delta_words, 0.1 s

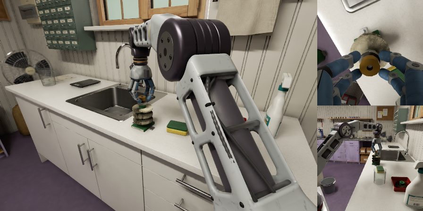R -75 257 659, 0 100 0, 79 0 61, 30, tips 18 -23 146, 18 23 147, -18 23 146, -18 -23 147. Base. Head -14 24. Camera 407, 0 41 91, 100 0 0

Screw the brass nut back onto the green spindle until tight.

R right 0 ccw 30 close 1t500499500i500500500m500500500r500500500 B500500500 E501500
